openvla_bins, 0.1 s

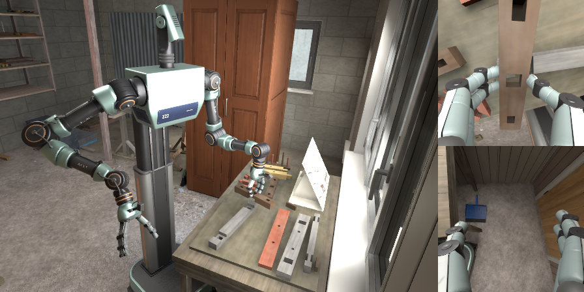R -277 339 992, 37 93 -9, -51 12 -85, 126, tips 0 -75 146, 12 74 147, -12 74 147. L 185 240 1456, -8 93 35, -70 20 -69, 36, tips 0 31 145, 12 -22 147, -12 -22 147. Base. Camera 915, 3 -92 -40

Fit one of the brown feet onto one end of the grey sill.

128 128 128 128 128 128 255 128 128 128 128 128 128 128 128 128 122 132 124 128 119 124 43 128 128 128 128 128 128 128 128 128 128 128 128
